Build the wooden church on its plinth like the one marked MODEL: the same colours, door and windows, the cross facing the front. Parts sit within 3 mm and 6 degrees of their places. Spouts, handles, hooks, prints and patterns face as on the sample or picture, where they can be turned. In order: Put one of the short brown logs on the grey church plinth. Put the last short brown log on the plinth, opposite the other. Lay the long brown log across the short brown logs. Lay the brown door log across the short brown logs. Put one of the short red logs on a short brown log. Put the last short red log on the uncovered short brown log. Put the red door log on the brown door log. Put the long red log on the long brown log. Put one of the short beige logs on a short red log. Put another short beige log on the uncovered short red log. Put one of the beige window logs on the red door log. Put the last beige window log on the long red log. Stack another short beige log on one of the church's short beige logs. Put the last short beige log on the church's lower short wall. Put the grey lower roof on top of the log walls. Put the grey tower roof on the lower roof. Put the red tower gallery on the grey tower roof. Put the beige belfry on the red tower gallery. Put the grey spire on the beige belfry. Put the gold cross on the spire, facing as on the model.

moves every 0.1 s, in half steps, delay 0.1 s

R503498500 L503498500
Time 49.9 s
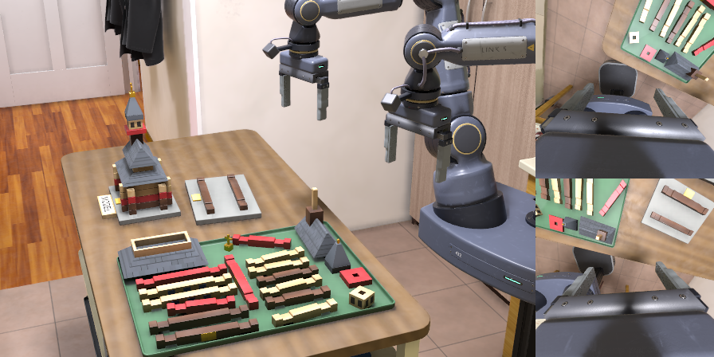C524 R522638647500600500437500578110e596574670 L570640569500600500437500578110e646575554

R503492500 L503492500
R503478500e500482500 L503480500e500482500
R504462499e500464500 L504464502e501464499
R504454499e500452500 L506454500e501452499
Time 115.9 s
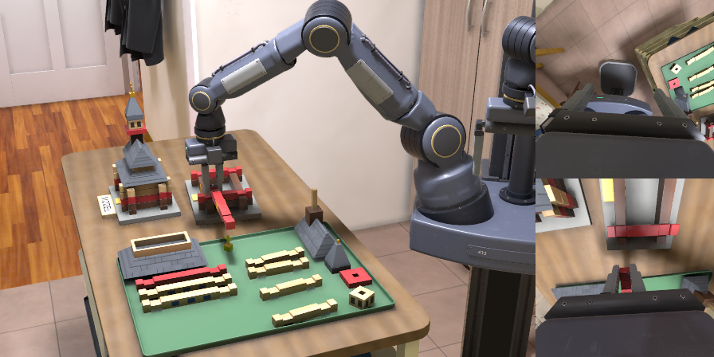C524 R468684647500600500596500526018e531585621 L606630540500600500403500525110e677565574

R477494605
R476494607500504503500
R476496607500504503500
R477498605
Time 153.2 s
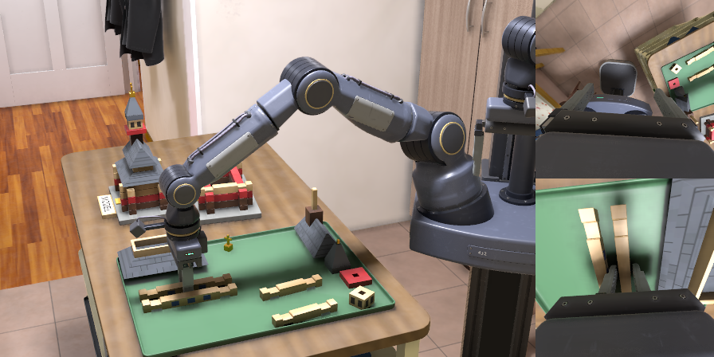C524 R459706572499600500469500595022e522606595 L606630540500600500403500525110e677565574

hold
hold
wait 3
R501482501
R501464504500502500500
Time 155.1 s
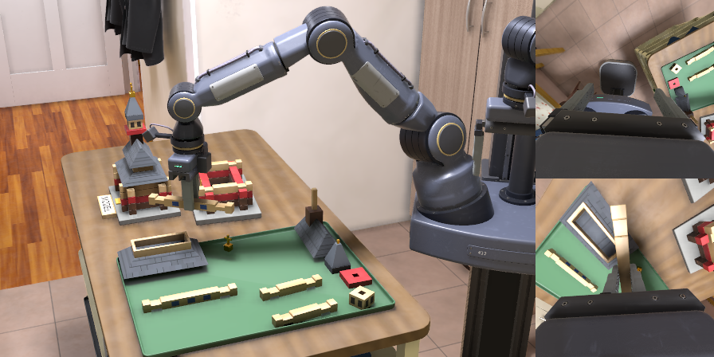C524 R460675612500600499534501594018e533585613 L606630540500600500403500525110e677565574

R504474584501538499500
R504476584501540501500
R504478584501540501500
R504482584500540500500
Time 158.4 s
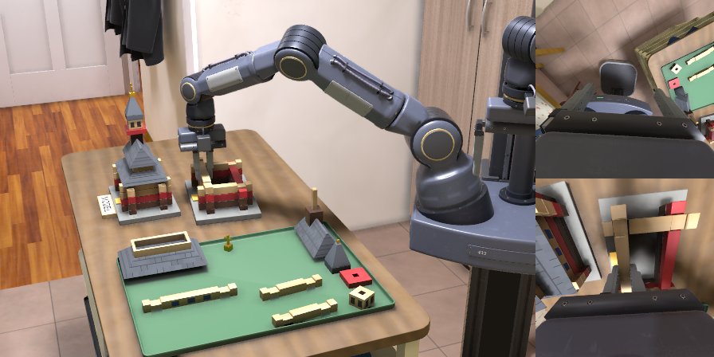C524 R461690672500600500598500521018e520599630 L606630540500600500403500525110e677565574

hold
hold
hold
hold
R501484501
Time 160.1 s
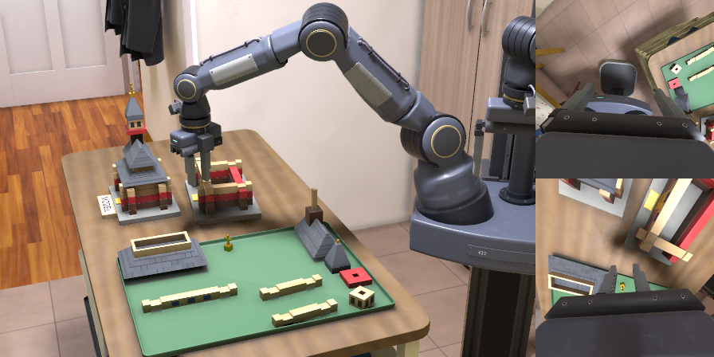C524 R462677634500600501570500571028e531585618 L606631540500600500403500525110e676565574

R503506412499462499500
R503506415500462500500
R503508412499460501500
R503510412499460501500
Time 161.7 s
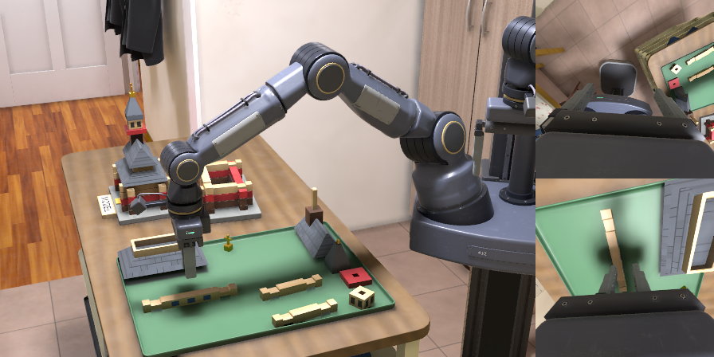C524 R462693565500600500474500596028e527598595 L606631540500600500403500525110e677565574

R502528490
R501516501
hold
R503496500499500501500
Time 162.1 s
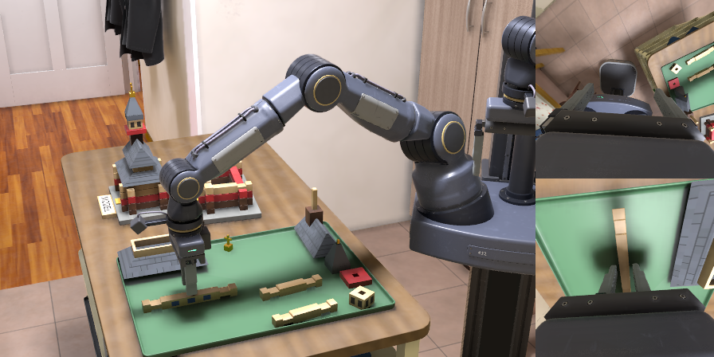C524 R462699562500600500469500595028e525603592 L606630540500600500403500525110e677565574

hold
hold
R501506501
R503514500
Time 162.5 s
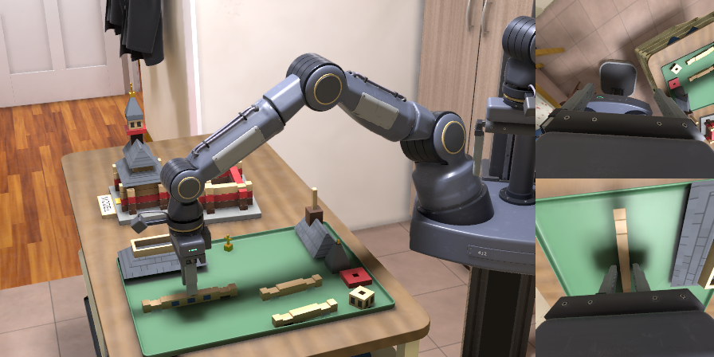C524 R462699562500600500469500595028e525603592 L606630540500600500403500525110e677565574

R503524500
R504528502
R503524503
R501514501
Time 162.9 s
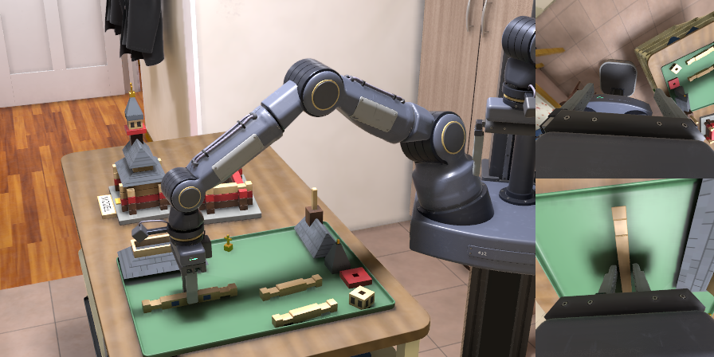C524 R462705562500600500469500595028e524606591 L606631540500600500403500525110e677565574

R501506501
hold
hold
R503496500500500500480
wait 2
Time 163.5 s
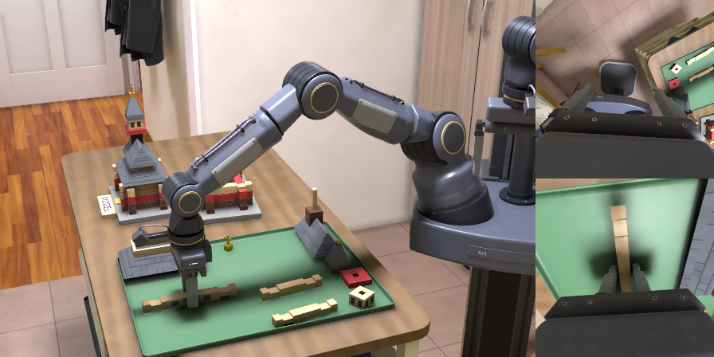C524 R462706562500600500469500595028e524607591 L606630540500600500403500525110e677565574

hold
hold
hold
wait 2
R503484503
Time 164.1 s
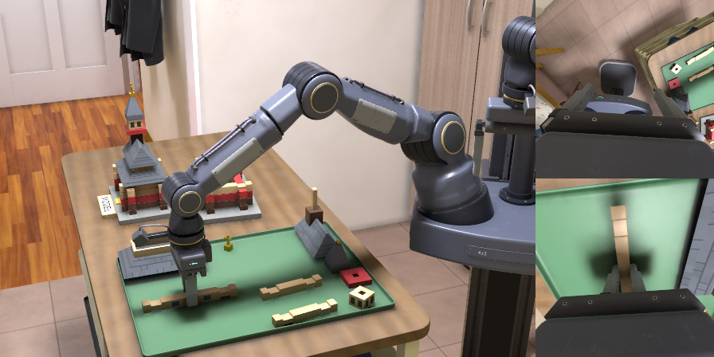C524 R462706562500600500469500595018e524607591 L606630540500600500403500525110e677565574

R503466506500502500500
R505438514500506500500
R507420529500512500500
R511418556500522500500
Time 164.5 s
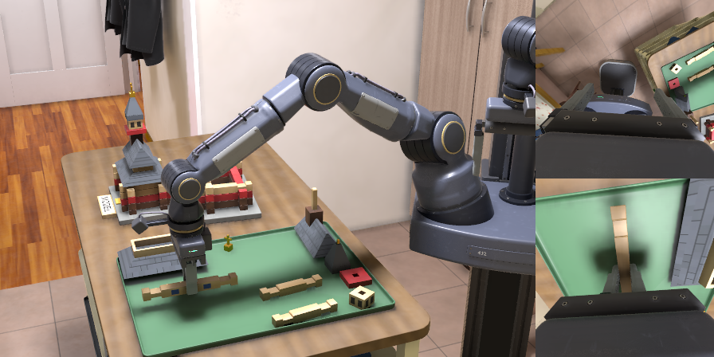C524 R463695565500600500473500596018e527600593 L606630540500600500403500525110e677565574

R514430580500532500500
R516448591500538500500
R518460593500538500500
R517468596500538500500
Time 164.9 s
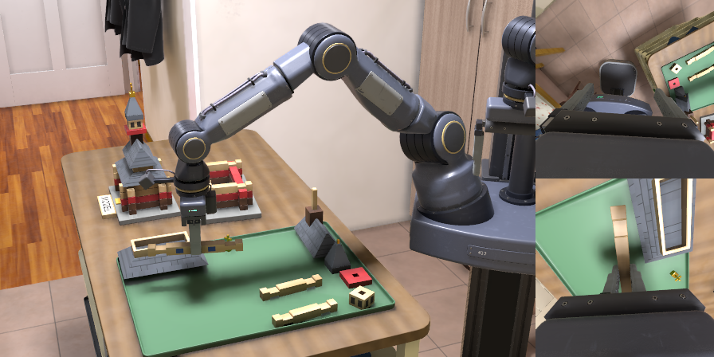C524 R466684582500600500498500600018e532588603 L606630540500600500403500525110e677565574

R516474594500538500500
R517478596500540500500
R518482593501538499500
R518484593500538500500
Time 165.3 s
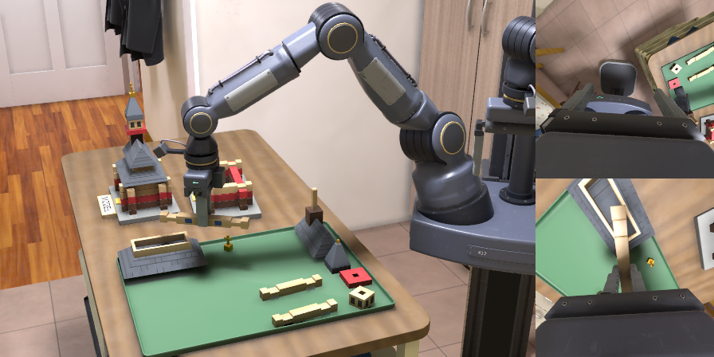C524 R469680601500600500525500597018e537582610 L606630540500600500403500525110e677565574

R517486596500540500500
R516488594500538500500
R516490594501538499500
R517492596501538499500
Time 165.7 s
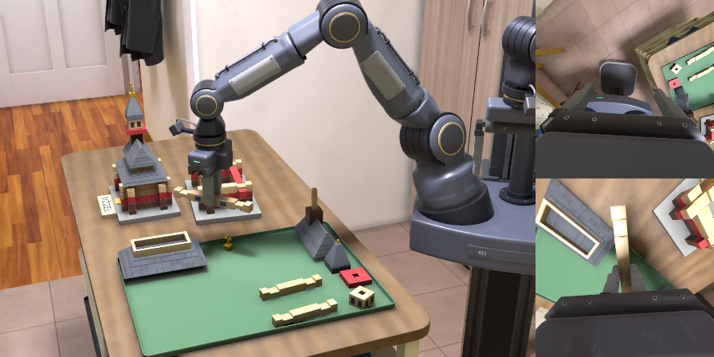C524 R472678620500600500550500586018e539579616 L606630540500600500403500525110e677565574

R519494594500538500500
R517496596500538500500
R516496594500540500500
R516498591500538500500
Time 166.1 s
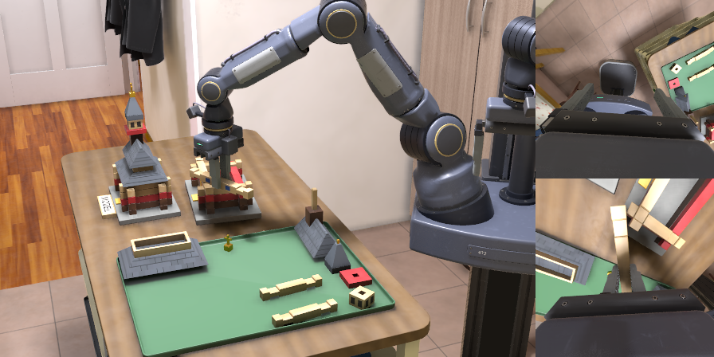C524 R475677640500600500573500569018e540578621 L606630540500600500403500525110e677565574

R518500593501538501500
R519502594501538501500
R516502594500538500500
R516504594500538500500
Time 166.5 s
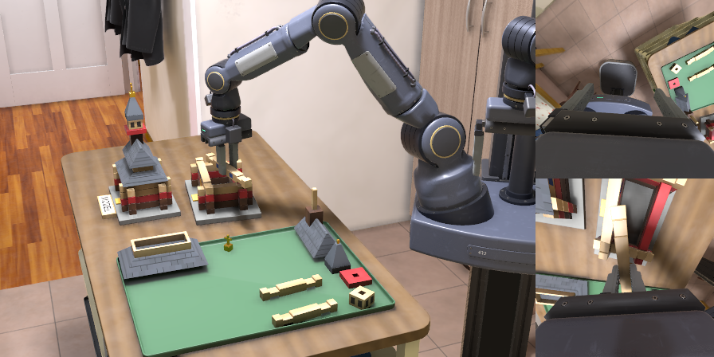C524 R478678658500600500588500547018e537580624 L606630540500600500403500525110e676565574

R516506591500538500500
R518510584501534501500
R513514570501528501500
R508520541500516500500
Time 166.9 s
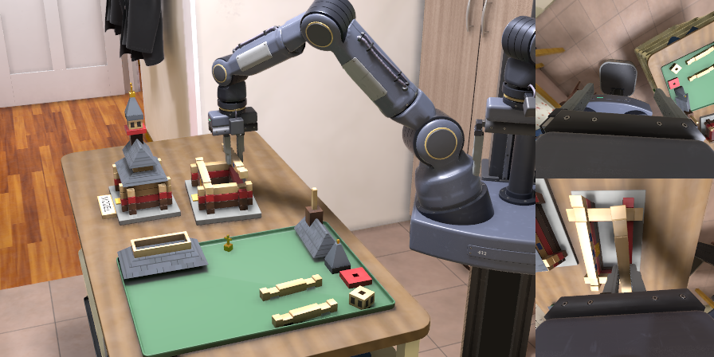C524 R481680675500600500597500524018e532584629 L606630540500600500403500525110e677565574

R504522516500506500500
R501514501
hold
R503498500500500500500
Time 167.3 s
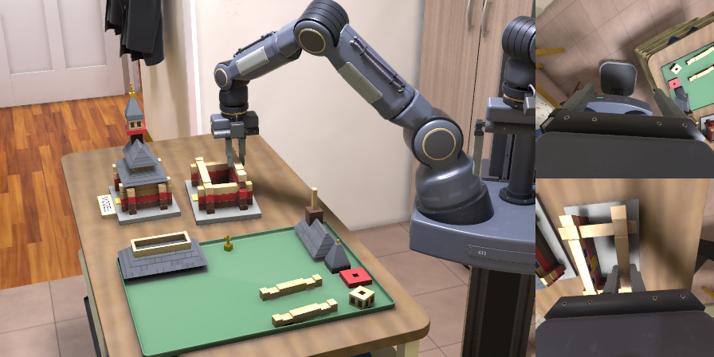C524 R481683677500600500598500521018e530586629 L606630540500600500403500525110e677565574

hold
R503500500
R503508500
R501516499
R503522500
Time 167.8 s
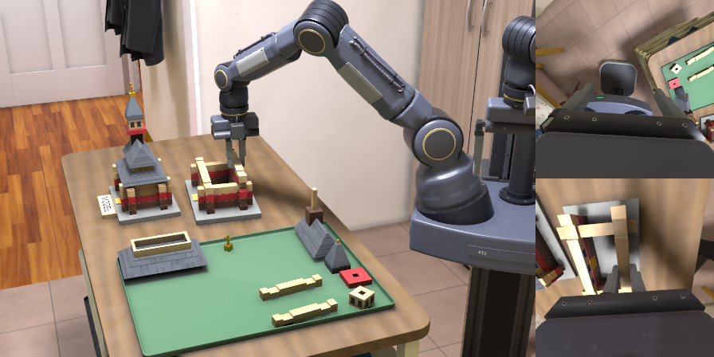C524 R481685677500600500598500521018e530586629 L606630540500600500403500525110e677565574

R503522500
R503518500
R501512501
R501506501
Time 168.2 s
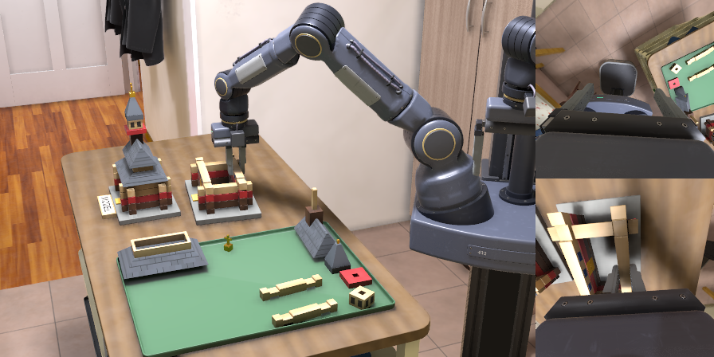C524 R481689677500600500598500521018e528589630 L606630540500600500403500525110e677565574

hold
hold
R503500500500500500510
hold
hold
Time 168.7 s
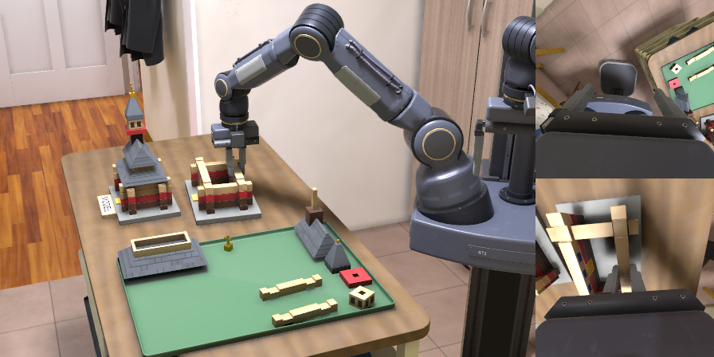C524 R481689677500600500598500521019e528589630 L606631540500600500403500525110e676565574

hold
hold
hold
R501482501
R501466499500498500500
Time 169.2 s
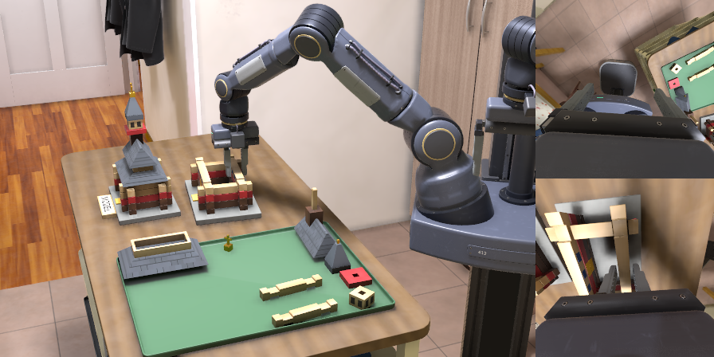C524 R481689677500600500598500521028e528588630 L606630540500600500403500525110e677565574

R508450485500492500500
R514448465500484500500
R521458443500472500500
R524474426500464500500
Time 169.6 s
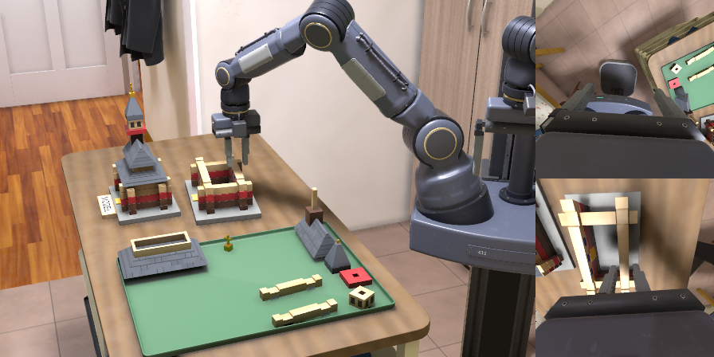C524 R483679670500600500595500532028e536581627 L606630540500600500403500525110e677565574

R527486415500460500500
R527492415500460500500
R527498418499460499500
R527502418499460499500
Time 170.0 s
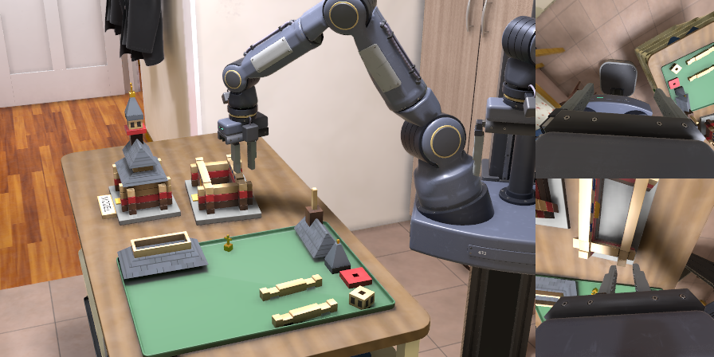C524 R488678653500600500582500557028e546573625 L606630540500600500403500525110e676565574

R527506418500460500500
R527508418500460500500
R527508418500460500500
R527508418499460499500
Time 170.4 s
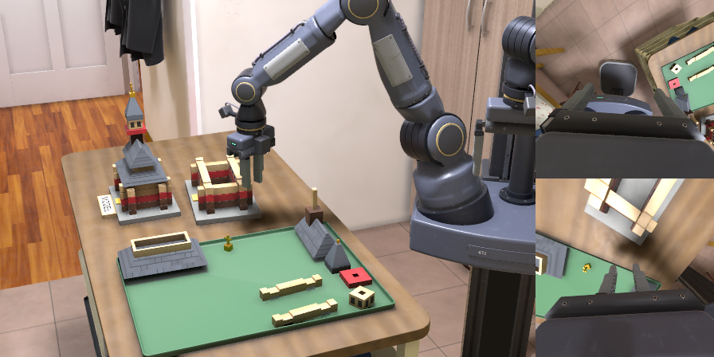C524 R493680635500600501562500578028e552570626 L606630540500600500403500525110e676565574

R527510418497460500500
R527512418499460501500
R527514418500460500500
R527514418500460500500
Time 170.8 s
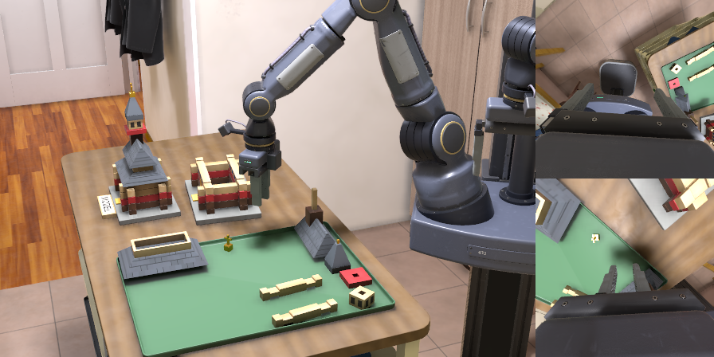C524 R498682618500600500537500593028e554569625 L606630540500600500403500525110e676565574

R527516418500460500500
R529516416500460500500
R529518416500460500500
R526518419499462501500
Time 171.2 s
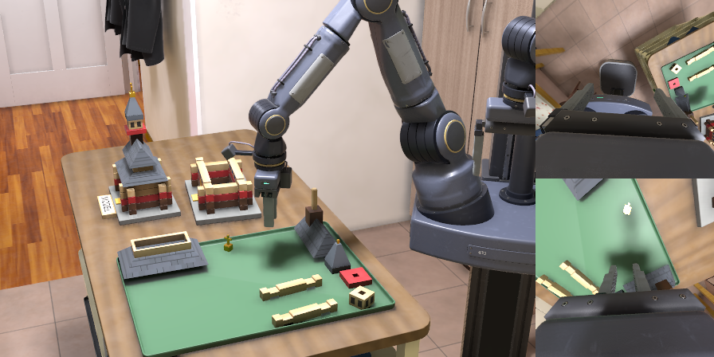C524 R503685603500600501513499599028e553569623 L606631540500600500403500525110e676565574

R527520418499460499500
R527520420499460499500
R527522418500460500500
R527522418499462501500
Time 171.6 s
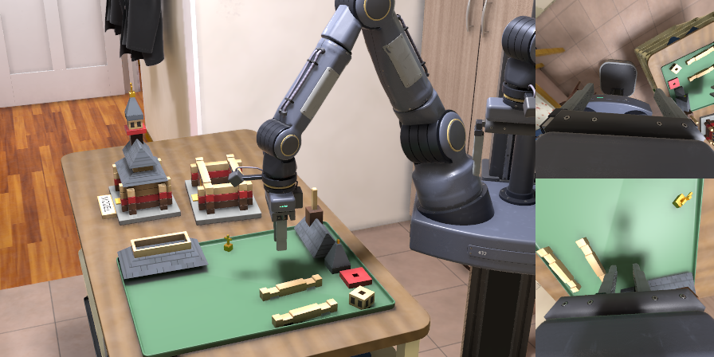C524 R508690586500600500484500599028e550571616 L606631540500600500403500525110e676565574

R524524426499464501500
R521526440500470500500
R514528462500482500500
R508526485
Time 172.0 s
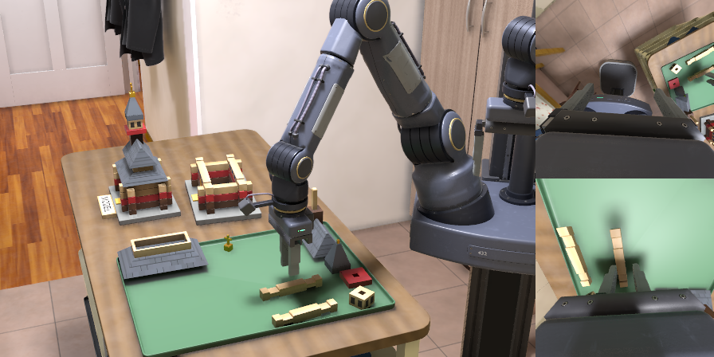C524 R512696571500600501461499592028e546576605 L606631540500600500403500525110e676565574

R503514500497498500500
R503504503
R503498503500500500500
hold
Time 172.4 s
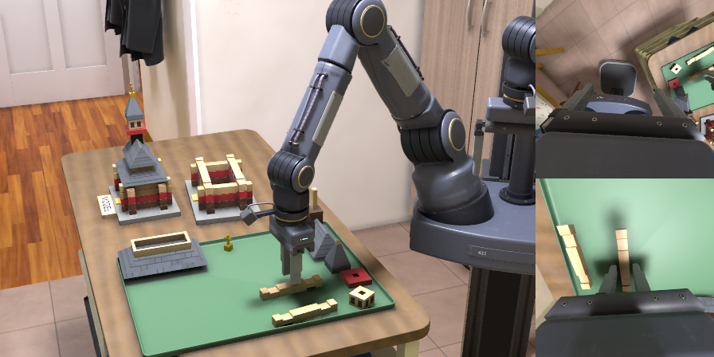C524 R512699570500600500460500592028e545577604 L606630540500600500403500525110e676565574

R501498501
R501500501
R501506501
R501514501
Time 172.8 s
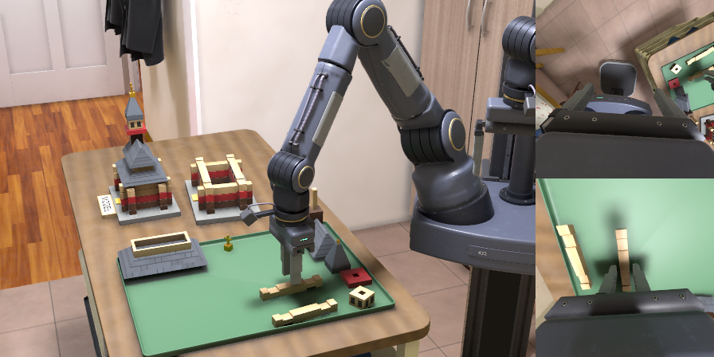C524 R512699570500600500460500592028e545577604 L606630540500600500403500525110e676565574

R501524501
R503530500e481518488
R503524500
R501516501
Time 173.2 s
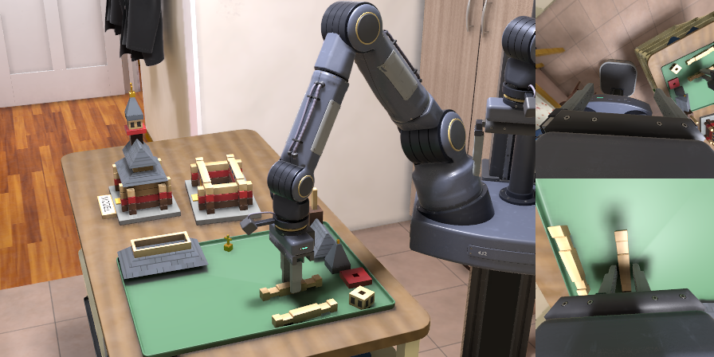C524 R512705570500600500460500592028e542580602 L606631540500600500403500525110e676565574

R501506501
hold
hold
R504498502499502501480
hold
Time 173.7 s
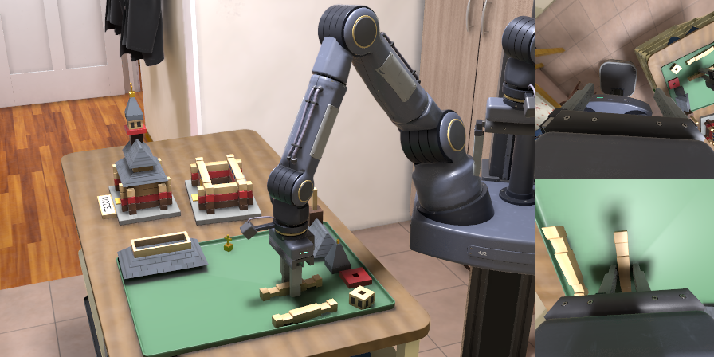C524 R512706570500600500460500592028e541581601 L606630540500600500403500525110e676565574

R501498501500500500500
hold
hold
hold
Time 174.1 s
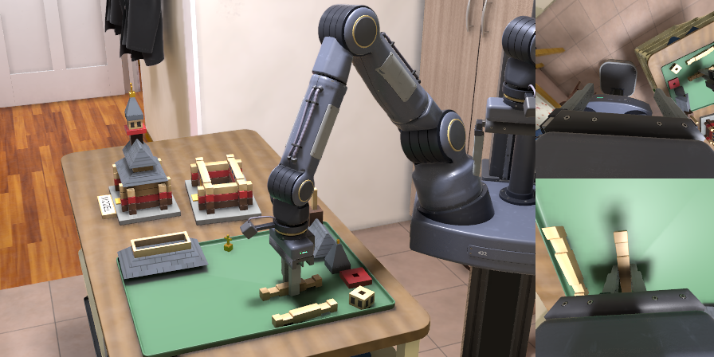C524 R512706570500600500461500592018e541581601 L606630540500600500403500525110e676565574

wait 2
R504482502
R501468504
R495458518
R486458538500502500500
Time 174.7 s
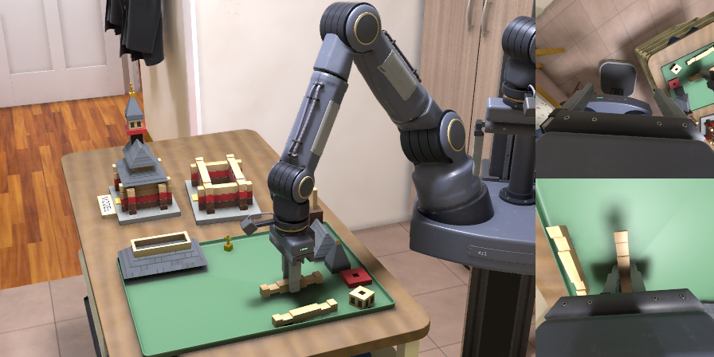C524 R512702571500600500461500592018e543578604 L606631540500600500403500525110e676565574

R473458565500506500500
R464462591500506500500
R459464600500506500500
R458466604500506500500
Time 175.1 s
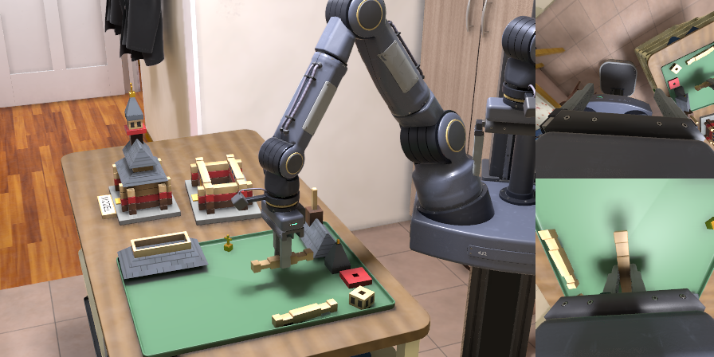C524 R506694585500600500464500593018e546574616 L606630540500600500403500525110e676565574

R459468603501506501500
R456470606501506501500
R456470606500508500500
R456470606500508500500
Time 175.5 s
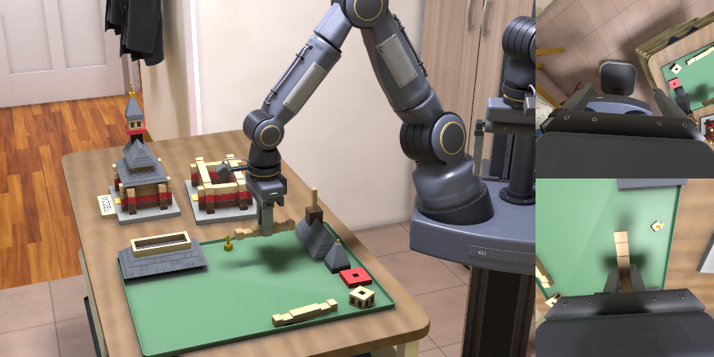C524 R498689604500600500467500594018e548572622 L606630540500600500403500525110e676565574

R456470606500506500500
R456472609501506501500
R458476607501506501500
R458476604500506500500
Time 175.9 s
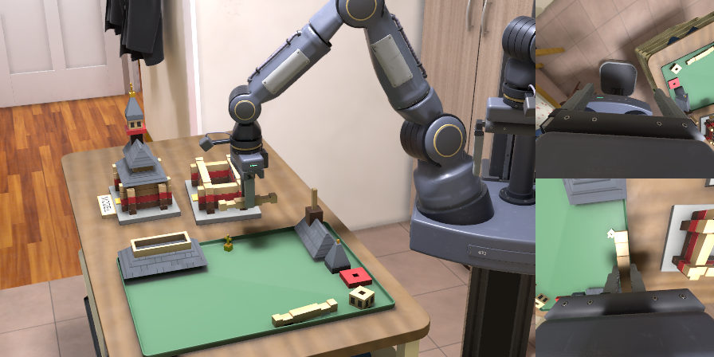C524 R488682628500600500473500596018e547573626 L606630540500600500403500525110e676565574

R458478604500506500500
R458480604500508500500
R461486596
R467494579501506501500
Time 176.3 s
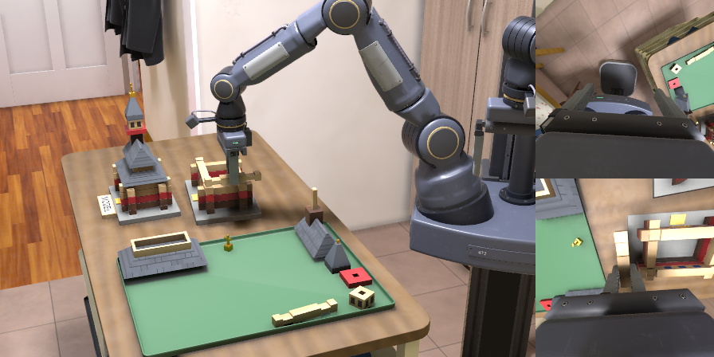C524 R479678650500600499477501597018e540578629 L606630540500600500403500525110e676565574

R482508549
R495518521
R501514504
R503506500
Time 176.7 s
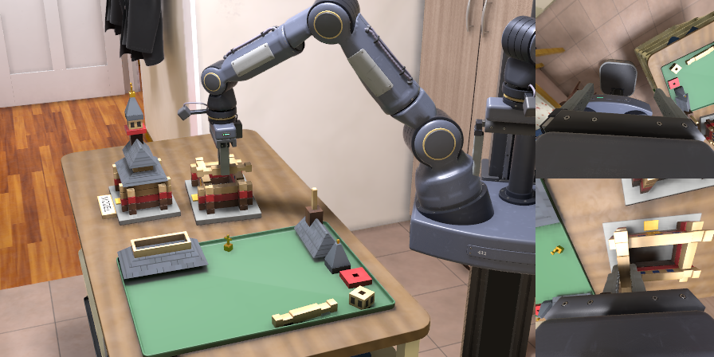C524 R475680658500600500479500598018e536581630 L606630540500600500403500525110e677565574

hold
hold
R501506501
R501516501
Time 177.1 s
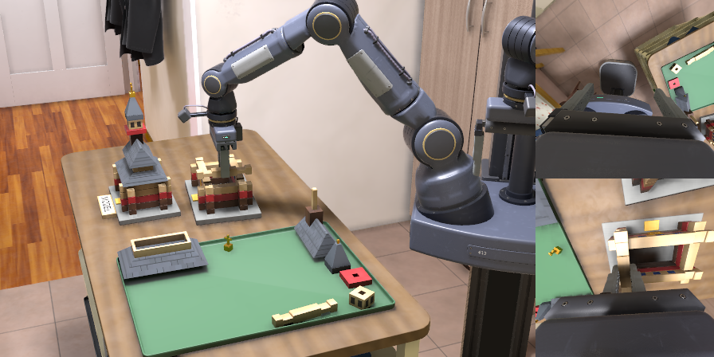C524 R475681658500600500479500598018e536581630 L606630540500600500403500525110e677565574

R504524502
R504524502
R503520500
R501514501
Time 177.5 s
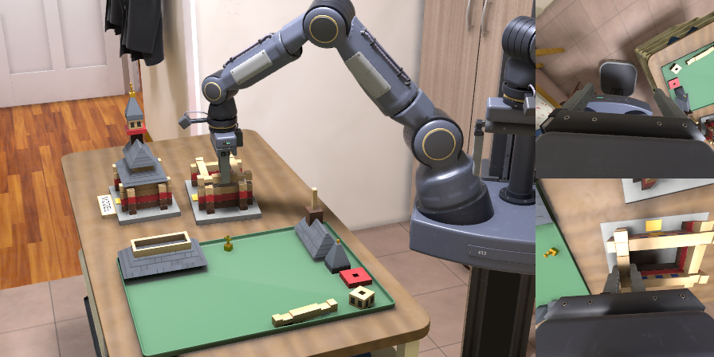C524 R475685658500600500479500598018e534583630 L606630540500600500403500525110e676565574

hold
R501500501
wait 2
R503500500500498500510
hold
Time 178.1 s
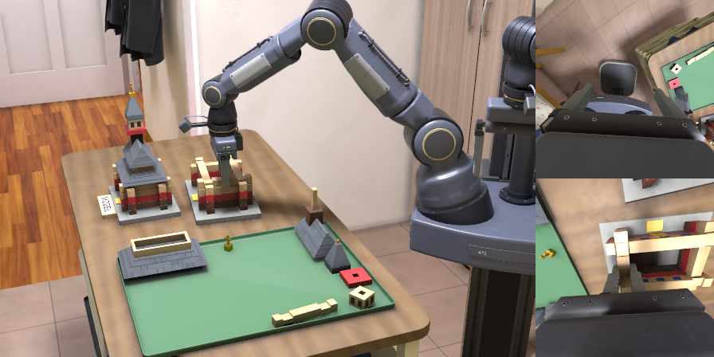C524 R475687658500600500479500598018e533583630 L606630540500600500403500525110e676565574

hold
hold
hold
hold
